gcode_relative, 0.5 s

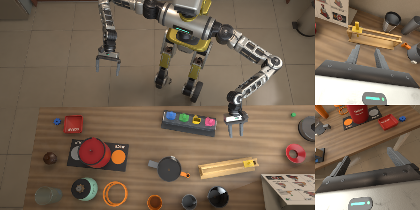R 453 -326 991, 77 16 -62, 21 -98 0, 110. L 512 476 995, 63 43 -65, 53 -85 -4, 44. Base. Camera 941 228 2288, -30 -15 -94, -40 92 -1

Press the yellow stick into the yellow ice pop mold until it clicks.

T2 G91 G1 X46.5 Y92.3 Z-37.5 A0.2 B-4.1 C0.0 S44.1
